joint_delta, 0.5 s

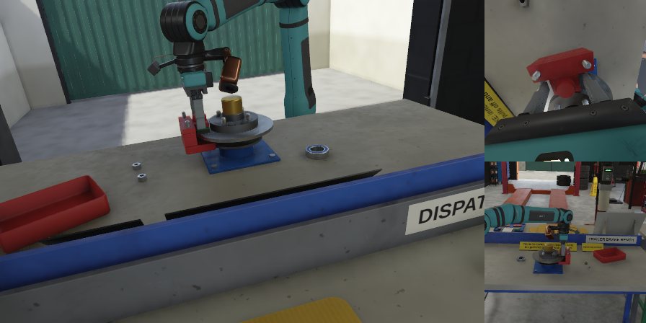R joints 60 1 99 0 79 -137, 370 -525 111, 0 0 -100, -98 21 0, 65. Camera 1168 -785 371, -82 38 -42, 45 89 -8

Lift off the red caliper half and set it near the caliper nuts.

R501499496504502498476
